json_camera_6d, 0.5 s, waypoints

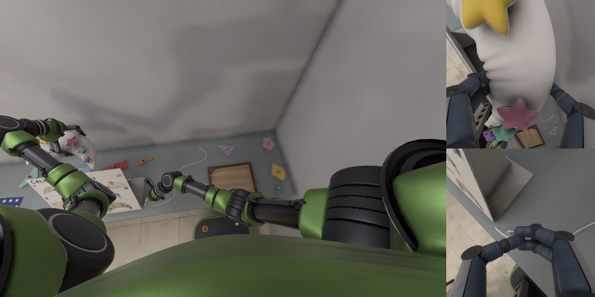R -374 244 869, -48 27 83, 57 -62 54, 0, tips 0 -2 126, 12 0 129, -12 0 129. L -674 -23 732, -6 41 91, 32 -86 40, 84, tips 0 51 145, 12 -52 146, -12 -50 147. Base. Head -8 62. Camera 987, 0 -47 -88
{"right": {"position": [-0.374, 0.244, 0.869], "rotation": [-0.661, -0.736, -0.142, 0.572, -0.618, 0.539], "gripper": 0.000, "thumb": [0.000, -0.002, 0.126], "index": [0.012, 0.000, 0.129], "middle": [-0.012, 0.000, 0.129]}, "left": {"position": [-0.674, -0.023, 0.732], "rotation": [-0.944, -0.318, 0.084, 0.324, -0.856, 0.404], "gripper": 0.084, "thumb": [0.000, 0.051, 0.145], "index": [0.012, -0.052, 0.146], "middle": [-0.012, -0.050, 0.147]}, "base": [0.000, 0.000, 0.000], "head": [-0.139, 1.082]}

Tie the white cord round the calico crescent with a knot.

{"right": {"position": [-0.325, 0.209, 0.926], "rotation": [-0.542, -0.840, 0.005, 0.739, -0.475, 0.477], "gripper": 0.000, "thumb": [0.000, 0.012, 0.115], "index": [0.012, -0.012, 0.121], "middle": [-0.012, -0.012, 0.120]}, "left": {"position": [-0.674, -0.023, 0.732], "rotation": [-0.944, -0.318, 0.083, 0.324, -0.855, 0.405], "gripper": 0.070, "thumb": [0.000, 0.026, 0.143], "index": [0.012, -0.029, 0.145], "middle": [-0.012, -0.027, 0.145]}, "base": [0.000, 0.000, 0.000], "head": [-0.138, 1.082]}
